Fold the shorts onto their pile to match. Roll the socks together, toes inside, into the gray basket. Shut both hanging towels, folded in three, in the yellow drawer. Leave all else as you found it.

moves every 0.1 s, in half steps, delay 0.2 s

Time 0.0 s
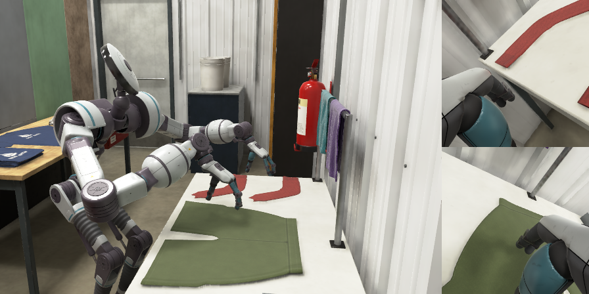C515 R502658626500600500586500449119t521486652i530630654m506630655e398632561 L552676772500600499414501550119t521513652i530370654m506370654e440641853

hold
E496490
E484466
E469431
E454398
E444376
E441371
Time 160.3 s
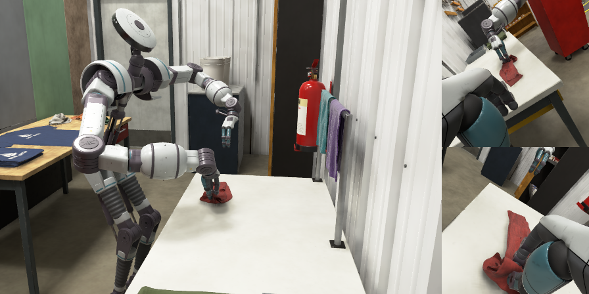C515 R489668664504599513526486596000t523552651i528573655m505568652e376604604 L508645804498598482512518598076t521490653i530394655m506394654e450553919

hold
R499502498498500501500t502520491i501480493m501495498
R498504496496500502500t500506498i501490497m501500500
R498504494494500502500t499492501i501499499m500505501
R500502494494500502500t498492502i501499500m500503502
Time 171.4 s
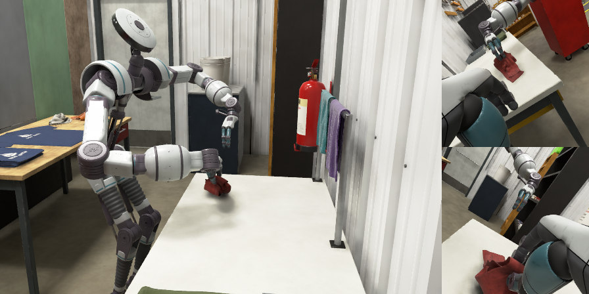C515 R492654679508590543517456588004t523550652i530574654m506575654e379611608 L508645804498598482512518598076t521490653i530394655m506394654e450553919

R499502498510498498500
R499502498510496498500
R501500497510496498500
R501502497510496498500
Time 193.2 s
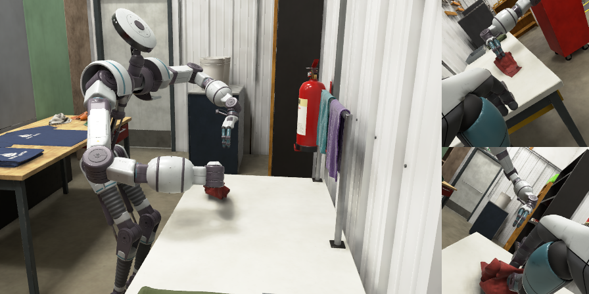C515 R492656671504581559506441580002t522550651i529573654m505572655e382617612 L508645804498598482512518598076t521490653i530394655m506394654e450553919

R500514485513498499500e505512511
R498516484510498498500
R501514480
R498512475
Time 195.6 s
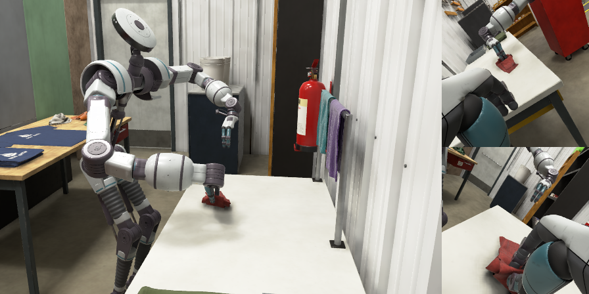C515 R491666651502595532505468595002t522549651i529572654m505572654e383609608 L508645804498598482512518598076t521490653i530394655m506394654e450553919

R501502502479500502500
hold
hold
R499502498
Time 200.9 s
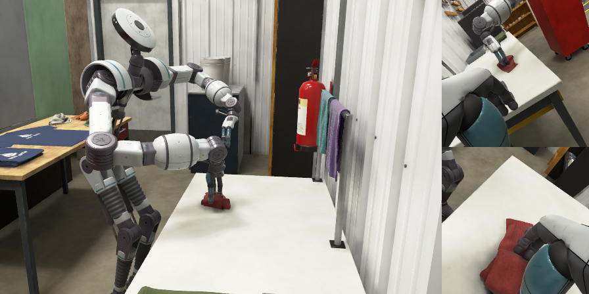C515 R492667656497598480516521597092t521502653i530614654m506614654e388601605 L508645804498598482512518598076t521490653i530394655m506394654e450553919

Rt500502500i500498500m500499500
Ri500498500m500498500
R500502500i500501500m500499500
Rt500504500i500498500m500498500
Rt500501500i500498500
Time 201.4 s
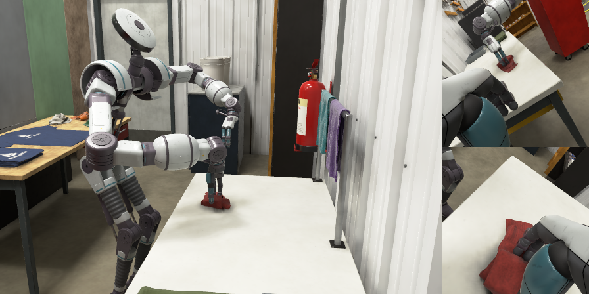C515 R492667656497598480516521597085t521506653i530610655m506611654e388601605 L508645804498598482512518598076t521490653i530394655m506394654e450553919

Rt500503500
R500502500t500507500i500495500m500497500
Rt500502500i500497500
Rt500502500
Rt500506500i500495500m500497500
Rt500501500i500497500
R500502500t500501500m500499500
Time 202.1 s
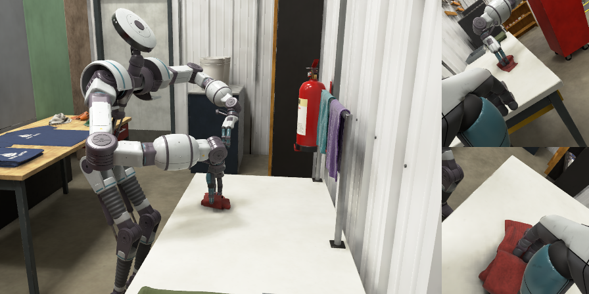C515 R492667656497598480516520597075t521511653i530606655m506608654e388601605 L508645804498598482512518598076t521490653i530394655m506394654e450553919

Rt500506500i500496500m500497500
Rt501512499i500493500m500495500
Rt501513499i500491500m500494500
R499502498t501512498i500490499m500493499
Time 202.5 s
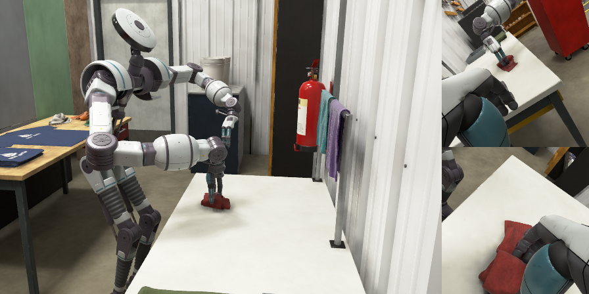C515 R492668656497598480516521597065t521517653i530601655m506604654e388601605 L508645804498598482512518598076t521490653i530394655m506394654e450553919

Rt500508499i500492499m500494499
R500502500m500494500
Rt499501500
R500502500i500498500m500497500
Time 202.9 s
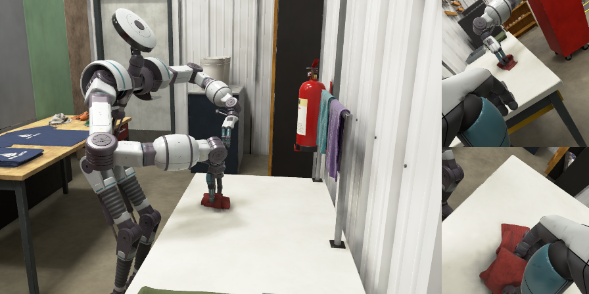C515 R492668656497598480516521597042t522531652i530590654m506596653e388601605 L508645804498598482512518598076t521490653i530394655m506394654e450553919

Rm500498500
R500502500i500498500m500498500
Rt500506500i500495500m500496500
R500502500t501509499i500494499m500496499
Rt501510499i500493499m500495500
R500502500t501508499i500494499m500495500
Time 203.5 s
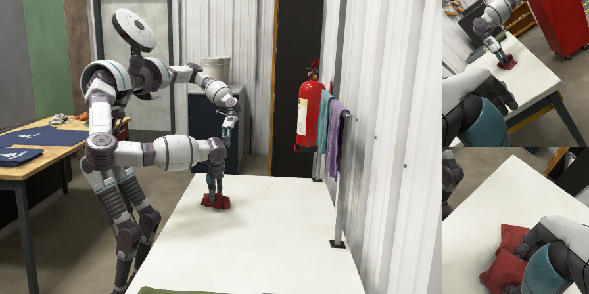C515 R492668656497598480516521597037t522532652i530587654m506591654e388601605 L508645804498598482512518598076t521490653i530394655m506394654e450553919

R500502500t500506499i500495500m500496500
Rt500506498i500495499m500496499
R500502500t500506498i500494499m500496499
Rt501506499
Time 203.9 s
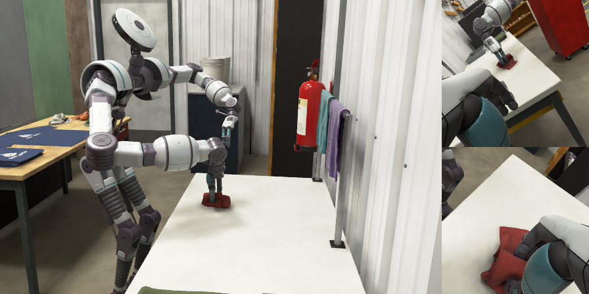C515 R492668656497598480516521597022t522540651i530581654m506585654e388601605 L508645804498598482512518598076t521490653i530394655m506394654e450553919

R500502500m500497500
R500502500t501506499i500495499
Rt500507499i500494499m500497500
Rm500497500
Rt501508498i499494499m500496500
Rt501509497i499493498m500496499
Rm500496499
Rt501509498
hold
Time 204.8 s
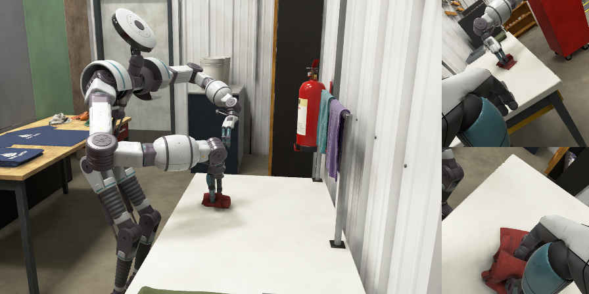C515 R492669656497598480516521597016t522542652i529578654m506580654e388602606 L508645804498598482512518598076t521490653i530394655m506394654e450553919

hold
Ri500493499
Rt500508498i500494499
R499498498t500506499
R501490497504500500500t500505499i500495499
R501482497510500498500t500504499i500496499m500498500
R501474497512500497500t500503499i500497499
R498470496514500498500t500502499m500499500
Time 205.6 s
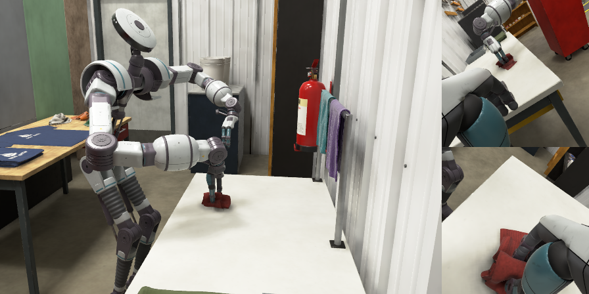C515 R492667656497598481516519597017t522541653i529578654m506579654e388601605 L508645804498598482512518598076t521490653i530394655m506394654e450553919

R498464496516500498500t500501500i500498500e488486492
R498462496518500497500
R501458497518500497500
R499462498516500498500
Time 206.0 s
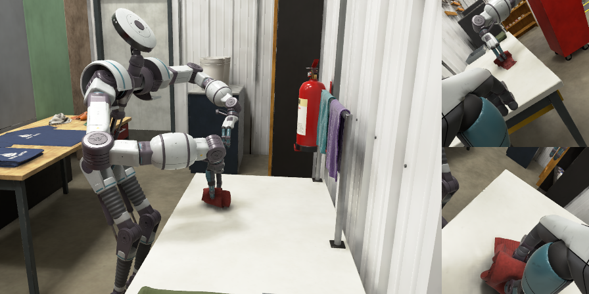C515 R492661656499600492516509598019t522539653i529578655m505579654e385600604 L508645804498598482512518598076t521490653i530394655m506394654e450553919

R500464496516500498500t500502499
R500466496514500498500i500498499
R499474498513500499500t500501500
R500480500508500499500i500499500
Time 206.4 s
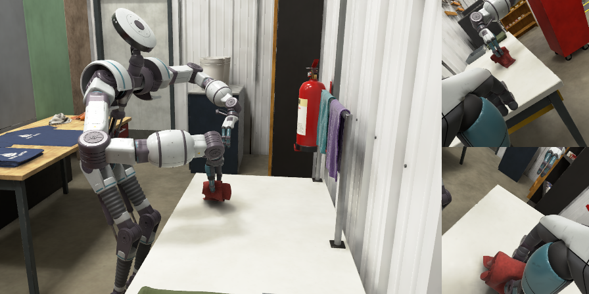C515 R492653656501600503516497599020t522539653i529578655m505579654e383598603 L508645804498598482512518598076t521490653i530394655m506394654e450553919

Rt500503500i500498500
R500496500
R500500500
hold
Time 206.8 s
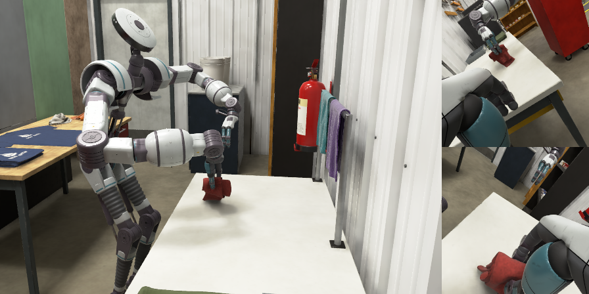C515 R492650656502600508516492598020t521538654i529578655m505579654e382598603 L508645804498598482512518598076t521490653i530394655m506394654e450553919

Rt500502499
R500500500502500499500
hold
Rt500502500
hold
Ri500499500
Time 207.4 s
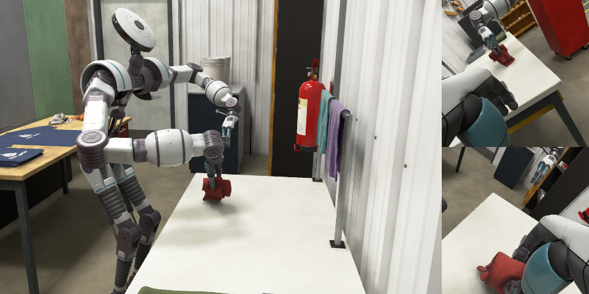C515 R492650656502600509516491598020t521538654i529578655m505579654e382598603 L508645804498598482512518598076t521490653i530394655m506394654e450553919

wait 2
R500496500
R501480497500508500500t500505499i500496499m500498500
R503462492500514500500t501510497i500493497m500497499
R506446487500520500500t501515496i500490497m500495499
R505442485500524500500t501514496i500490497e481468484
R507442480500528500500
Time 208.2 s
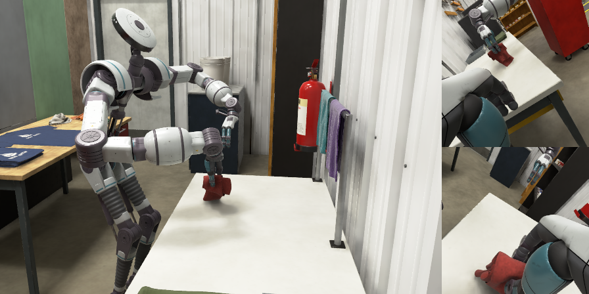C515 R492646655502600509521491597017t522540653i529577655m505578654e380597602 L508645804498598482512518598076t521490653i530394655m506394654e450553919

R509444475500532500500m501496498
R511448469502534499500t502513496
R512450465502534499500
R512456461500534500500
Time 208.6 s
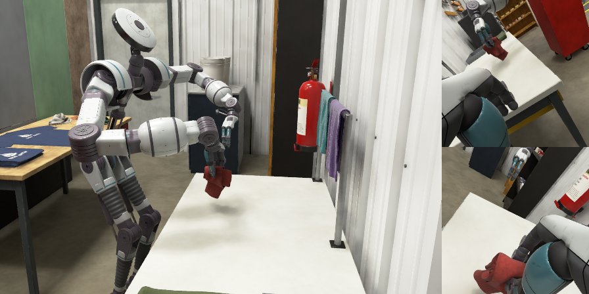C515 R494635651503600508539492592015t521542653i530576654m506577654e376591599 L508645804498598482512518598076t521490653i530394655m506394654e450553919

R514464460500532500500
R514472460499530498500
R514480464499526498500
R512486465500524500500
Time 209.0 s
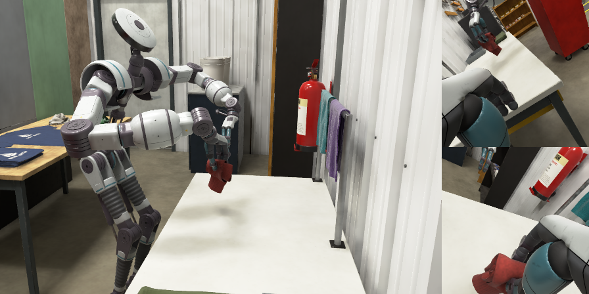C515 R496626644505600507559492580014t520542653i530576654m506577654e371586597 L508645804498598482512518598076t521490653i530394655m506394654e450553919

R510492470500520500500
R506496483
hold
R500500500
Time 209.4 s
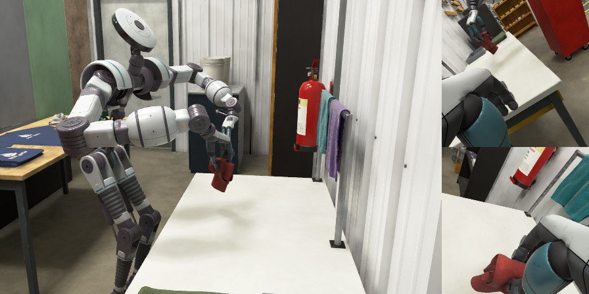C515 R499623637506600506572491569014t520542653i530576654m506577654e369584596 L508645804498598482512518598076t521490653i530394655m506394654e450553919

hold
hold
hold
B501498501
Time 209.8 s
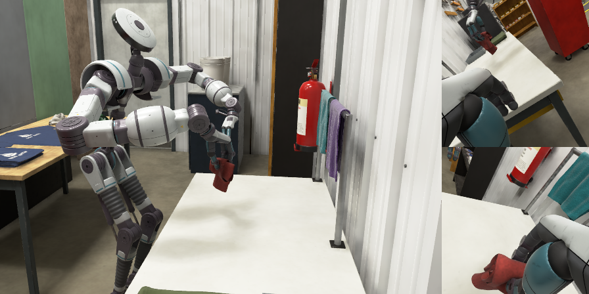C515 R499622636506600506573491568014t520542653i530576654m506578654e368584596 L508645804498598482512518598076t521490653i530394655m506394654e450553919

B501495501
B502492502
B503489503
B504486505
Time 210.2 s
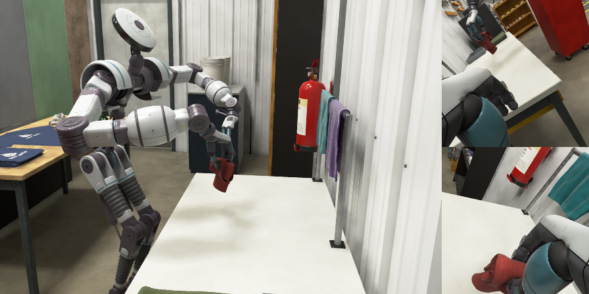C515 R499622636506600506573492568014t520542653i530576654m506578654e368584595 L508645803498598482512518598076t521490653i530394655m506394654e450553918

B505483505
B506480506
B507477507
B508475508
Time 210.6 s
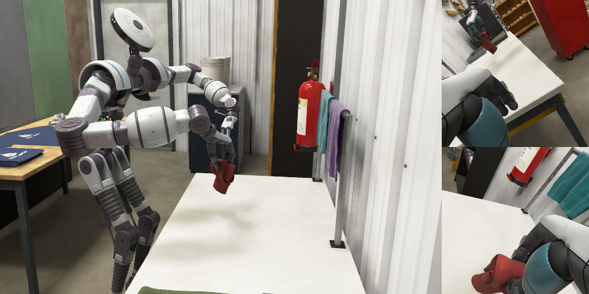C515 R500622631506600506572492569014t520542653i530576654m506578654e370584590 L506645799498598482511518598076t521490653i530394655m506394654e448553914

B508473508
B509471508
B509468509
B510466510
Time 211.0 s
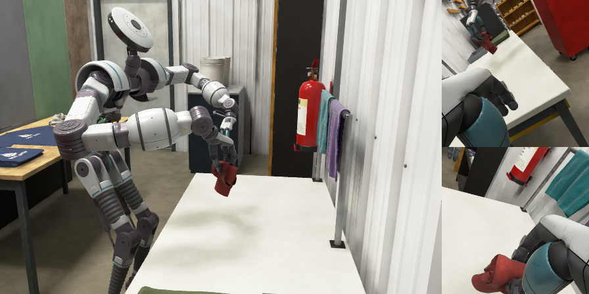C515 R502622624506600506570492571014t520542653i530576654m506578654e372584580 L505645792498598482509518598076t521490653i530394655m506394654e444553905

B510464511
B511463511
B512462512
B512460512
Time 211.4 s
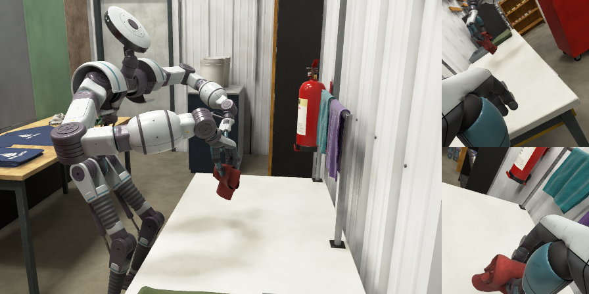C515 R504622614506600506568492572014t520542653i530576654m506578654e376584566 L503645782499598482506518598076t521490653i530394655m506394654e438553893

B512459512
B512458512
R499500498 B513458513
B513457513
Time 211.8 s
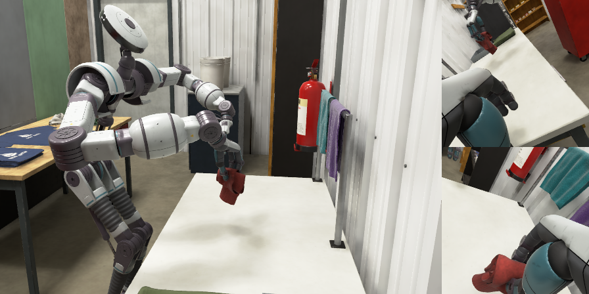C515 R508622602506600506566492575014t520542653i530576654m506578654e381584550 L500645770500598482503518598076t521490653i530394655m506394654e432553879

B513457513
B513458513
B513458513
B512458512
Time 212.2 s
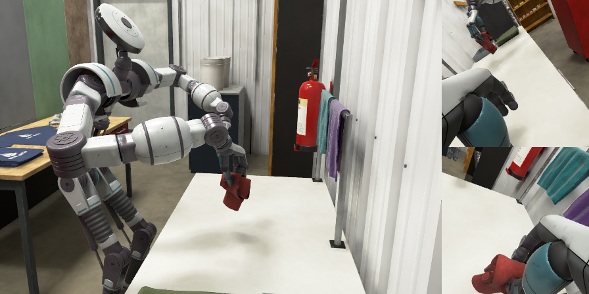C515 R512622589505600507563491577014t520542653i530576654m506577654e387584532 L498645756500598482499518598076t521490653i530394655m506394654e427553863

B512459512
B512460512
B512461512
B511462511
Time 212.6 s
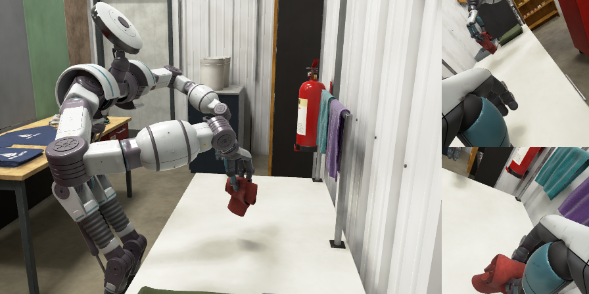C515 R516622576505600507561491579014t521542653i530576654m506577654e394584516 L497645743501598482496518598076t521490653i530394655m506394654e422553847

B511464511
B510466510
B510467510
B509469509
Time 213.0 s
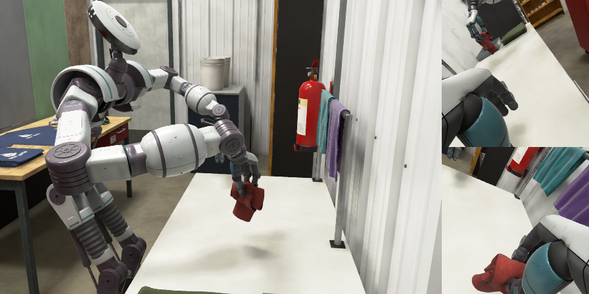C515 R521623565505600507558491581014t521542653i530576654m506577654e400584500 L496645731501598482493518598076t521490653i530394655m506394654e417553833

B509472509
B508475508
B507477507
B506479506
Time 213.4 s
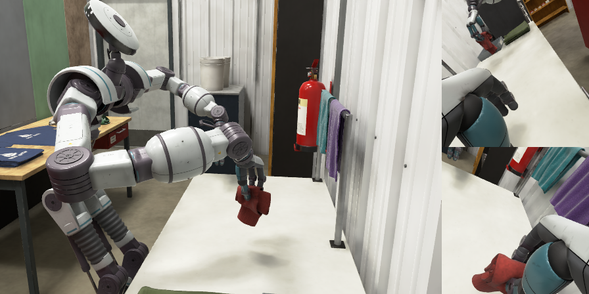C515 R525623556505600507556491583014t521542653i530576654m506577654e406584488 L496645722502598483490518598076t521490653i530394655m506394654e414553821

B505482505
B504485505
B503488504
B502491503
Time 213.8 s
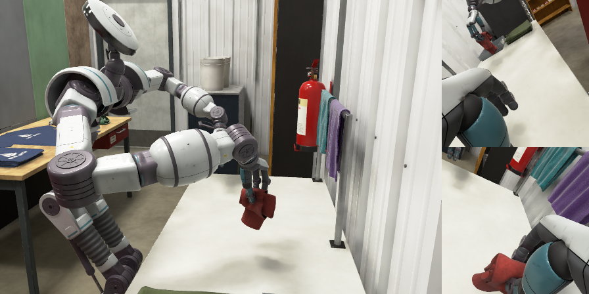C515 R528622550505600507554491584014t521542653i530576654m506577654e410584480 L496645715502598483488518598076t521490653i530394655m506394654e412553813

B502494501
hold
hold
hold
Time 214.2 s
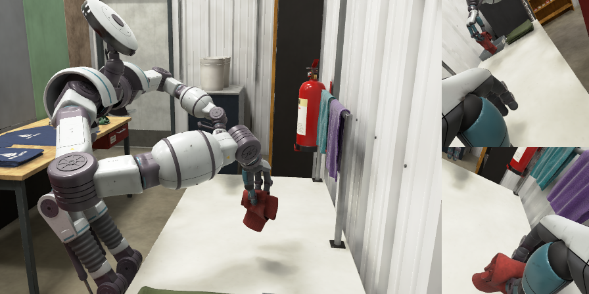C515 R529622547505600507554491584014t521542653i530576654m506577654e412584476 L496645712502598483487518598076t521490653i530394655m506394654e411553809

hold
hold
hold
hold
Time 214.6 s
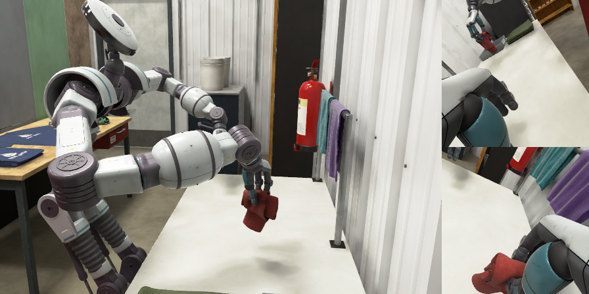C515 R529622547505600507554491584014t521542653i530576654m506577654e412584476 L496645712502598482487518598076t521490653i530394655m506394654e412553809

E494499
E473495
E443489
E417484
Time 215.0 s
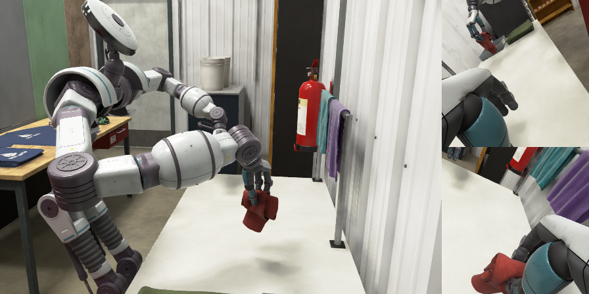C515 R529622547505600507554491584014t521542653i530576654m506577654e412584476 L496645712502598483487518598076t521490653i530394655m506394654e412553809

E408482
E424485
hold
hold
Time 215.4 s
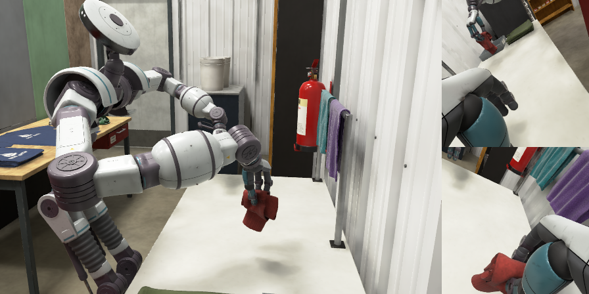C515 R529622547505600507554491584014t521542653i530576654m506577654e412584476 L496645712502598483487518598076t521490653i530394655m506394654e412553809

hold
hold
hold
hold
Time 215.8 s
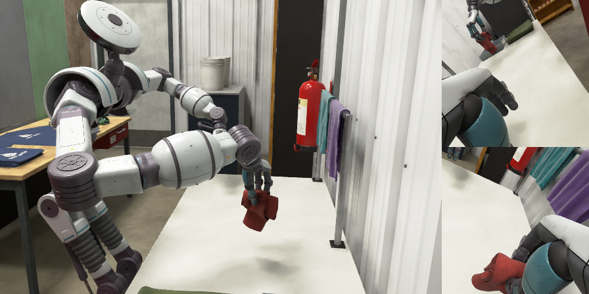C515 R529622547505600507554491584014t521542653i530576654m506577654e412584476 L496645712502598483487518598076t521490653i530394655m506394654e412553809

hold
hold
hold
hold
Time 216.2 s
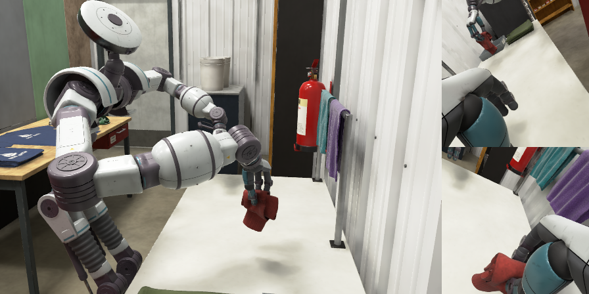C515 R529622547505600507554491584014t521542653i530576654m506577654e412584476 L496645712502598483487518598076t521490653i530394655m506394654e412553809

hold
R503500486500506500500
R507500474500510500500
R508500464502514499500
R508500464502514499500
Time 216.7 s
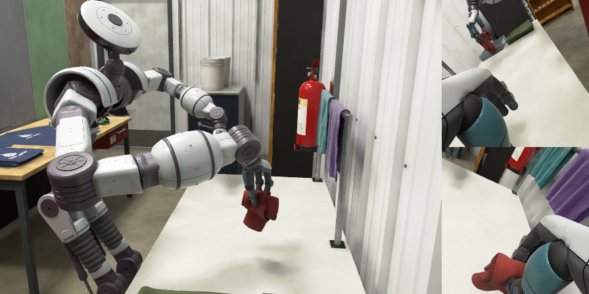C515 R529622546505600507556492583014t521542653i530576654m506577654e412584476 L496645712502598482487518598076t521490653i530394655m506394654e412553809

R510500463501514497500
R510498463499516498500
R509500459499516498500
R511498457502518499500
